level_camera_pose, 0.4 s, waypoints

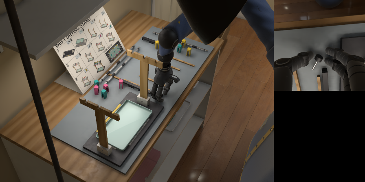R 132 1285 1241, 0 100 0, -63 0 -78, 29, tips 0 -26 177, 15 25 178, -15 25 178. Base. Camera 1318, 0 71 70, 100 0 0
R533821560500600500437500422029t500500500i500500500m500500500 B500500500

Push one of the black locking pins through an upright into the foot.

R533822560500600500437500423015t500507500i500492500m500493500
